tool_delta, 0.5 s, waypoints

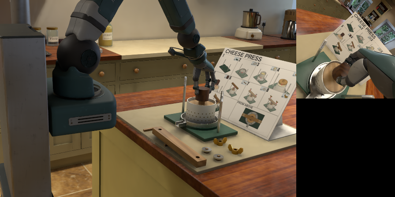R 222 369 1303, 1 100 -1, 76 0 65, 43, tips 16 17 124, 21 75 125, 4 74 125. Base. Camera 530, 1 30 95, 100 -4 0

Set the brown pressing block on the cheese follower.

R500500518500500500486t501518496i499488497m501493498 B500500500
